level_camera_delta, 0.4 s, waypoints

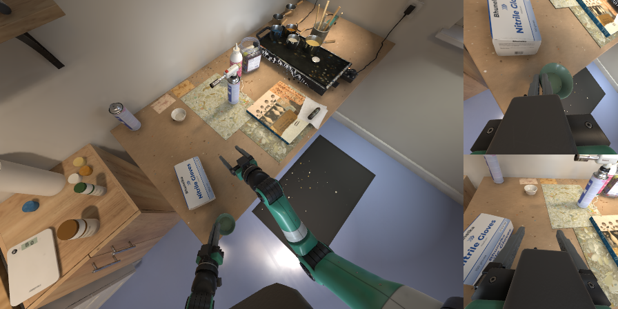R -7 594 236, -49 53 70, 82 0 57, 68. L -61 677 -45, 9 67 73, 90 -37 23, 5. Base. Camera 755, 0 93 36, 100 0 0

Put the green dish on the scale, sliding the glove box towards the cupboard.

R499500500500501500500 L499499500500499500495 B510537504
